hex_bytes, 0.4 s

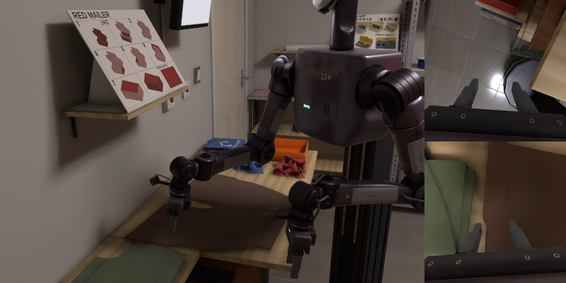R -144 666 1129, -20 98 3, 14 0 99, 48. L 204 667 904, -12 99 -5, 4 6 100, 60. Base. Camera 1512, -1 32 95, 100 2 0

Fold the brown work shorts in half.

A898999357AE83993B9088EABA48BE8018B59B67B0800800800
